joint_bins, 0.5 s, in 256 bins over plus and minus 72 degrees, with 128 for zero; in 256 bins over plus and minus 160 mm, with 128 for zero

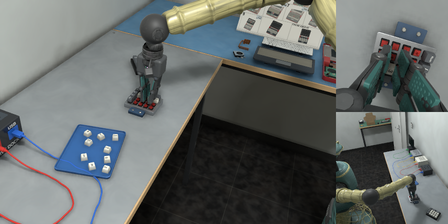R joints 122 38 52 97 -66 -71 -50, 787 -203 50, 0 0 -100, 99 12 0, 14. Torso joints 485. Camera 339 600 670, 34 -73 -60, -87 -48 10

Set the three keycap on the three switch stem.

128 128 128 128 128 128 128 57 128
